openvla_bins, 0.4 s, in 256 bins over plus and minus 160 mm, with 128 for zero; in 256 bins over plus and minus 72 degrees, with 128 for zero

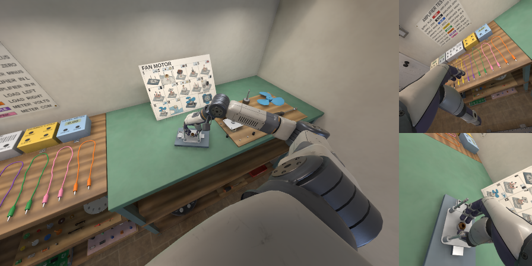R -35 1 672, -4 63 77, -94 -28 19, 22, tips 15 28 124, 24 65 125, 6 65 125, -9 39 63, -21 39 58. L -518 191 131, 0 69 73, 59 59 -55, 96, tips 15 12 123, 21 -106 124, 4 -106 125, -13 -107 122, -28 -104 102. Base. Camera 531, 0 -69 -73

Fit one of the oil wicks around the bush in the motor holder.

128 120 120 128 128 128 56 128 128 128 128 128 128 129 128 128 127 128 130 128 128 129 128 128 128 128 128 128 255 128 128 128 128 128 128 128 128 128 128 128 128 128 128 128 128 128 128
